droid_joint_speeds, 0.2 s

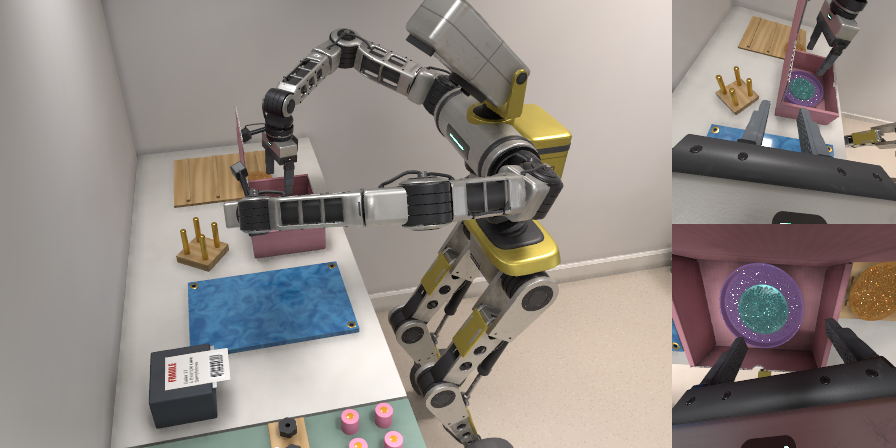R joints 112 44 -114 96 103 -77 33, 485 -217 116, 7 2 -100, 25 -97 0, 102. L joints 109 23 -126 55 0 66 -88, 580 47 217, -3 -85 -53, -100 3 0, 36. Torso joints 387. Base. Camera 656 1085 934, -19 -78 -59, -97 24 0

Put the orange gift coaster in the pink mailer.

[0.15, 0.80, -0.04, 0.18, -0.16, -0.09, -0.79, 0.08, -0.01, 0.01, 0.00, 0.00, 0.00, 0.00, -0.01, 0.67, 0.003, 0.000, 0.000, 0.00]
